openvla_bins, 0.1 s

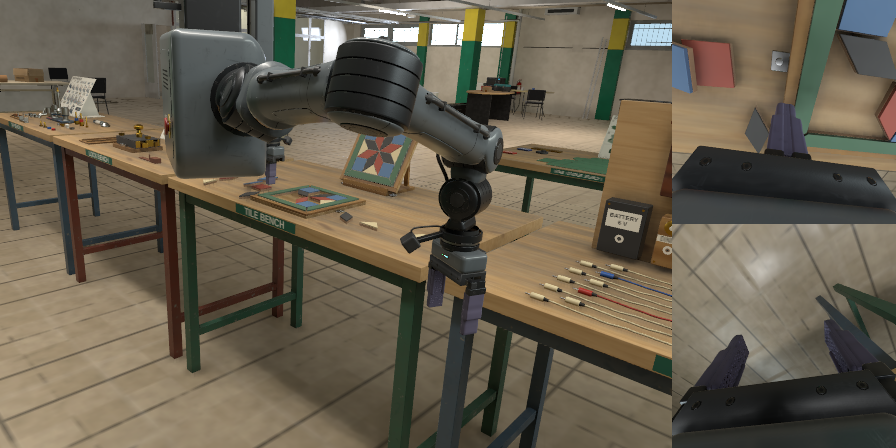R 199 153 897, -5 95 30, -36 -29 88, 94. L -227 -151 1799, -4 95 30, 68 25 -69, 0. Base. Camera 460, 5 -95 -30

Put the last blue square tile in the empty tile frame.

128 128 128 128 128 128 255 123 126 135 127 130 126 109 128 128 128
